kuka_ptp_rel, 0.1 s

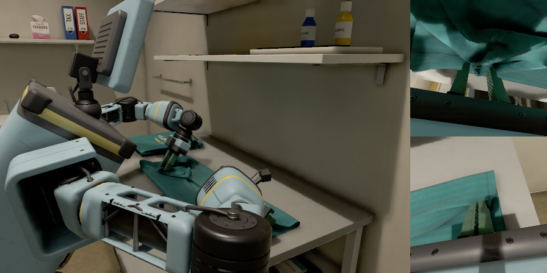R joints 135 70 -108 133 38 -64 78, 550 -294 807, 74 1 -67, 1 -100 0, 3. L joints 133 36 -98 95 125 -103 61, 443 178 822, -57 0 -82, 0 -100 0, 30. Torso joints 250. Base. Camera 55 -799 1236, 48 83 -27, 86 -50 0

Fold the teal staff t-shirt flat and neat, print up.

R: GRIP(3.6)
L: PTP_REL {A1 -0.12, A2 -0.03, A3 -0.04, A4 -0.10, A5 -0.12, A6 0.05, A7 -0.11}
